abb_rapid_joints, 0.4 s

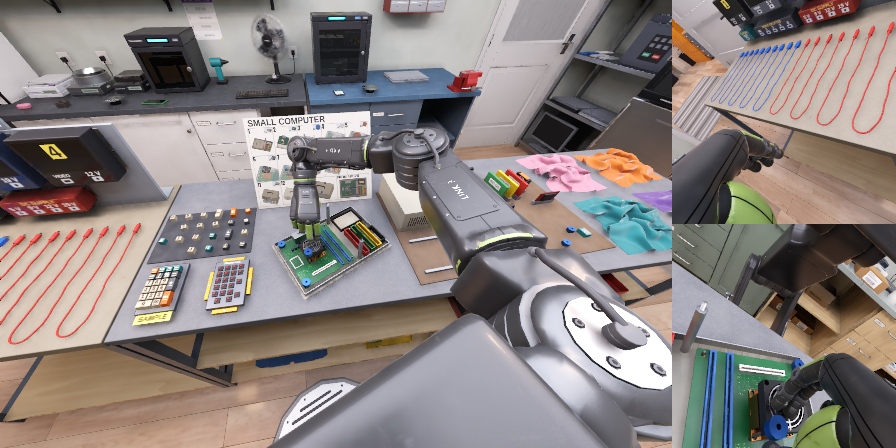R joints 89 26 -106 58 -51 96 54, 487 -176 81, 0 1 -100, -91 41 0, 28, tips 15 25 124, 24 68 125, 6 69 125, -10 40 64, -21 39 58. L joints -11 66 40 129 54 -104 47, 349 470 219, 0 0 -100, -82 -57 1, 96, tips 15 12 123, 21 -106 124, 4 -106 125, -13 -107 122, -28 -104 102. Torso joints 467. Base. Head -28 48. Camera 93 -35 574, 59 -32 -74, -47 -88 0
T_ROB_R: MoveAbsJ [88.6,25.7,-106.5,58.2,-51.5,96.4,53.5], vmax, fine, tool0;
T_ROB_R: g_MoveTo 28.1;
T_ROB_R: Set_thumb [15.0,25.3,124.3];
T_ROB_R: Set_index [23.9,68.1,125.3];
T_ROB_R: Set_middle [5.9,68.6,125.4];
T_ROB_R: Set_ring [-10.0,39.8,64.2];
T_ROB_R: Set_little [-21.2,38.7,58.0];
T_ROB_L: MoveAbsJ [-11.3,65.8,40.2,129.2,54.1,-103.8,47.5], vmax, fine, tool0;
T_ROB_L: g_MoveTo 96.0;
T_ROB_L: Set_thumb [15.1,12.0,123.1];
T_ROB_L: Set_index [21.1,-105.7,124.2];
T_ROB_L: Set_middle [4.0,-106.2,125.3];
T_ROB_L: Set_ring [-12.5,-106.9,121.5];
T_ROB_L: Set_little [-28.1,-104.4,102.2];
Set_torso [466.5];
Set_base [0.0,0.0,0.0];
Set_head [-28.1,47.9];

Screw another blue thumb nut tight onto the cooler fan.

T_ROB_R: MoveAbsJ [88.9,21.2,-107.8,56.2,-57.0,103.0,39.8], vmax, fine, tool0;
T_ROB_R: g_MoveTo 27.6;
T_ROB_R: Set_thumb [15.3,24.9,124.8];
T_ROB_R: Set_middle [5.9,67.8,125.4];
T_ROB_R: Set_ring [-10.0,39.8,66.2];
T_ROB_R: Set_little [-21.2,38.7,59.8];
T_ROB_L: MoveAbsJ [-11.3,65.9,40.1,129.3,54.2,-103.9,47.6], vmax, fine, tool0;
Set_base [0.0,0.1,0.0];
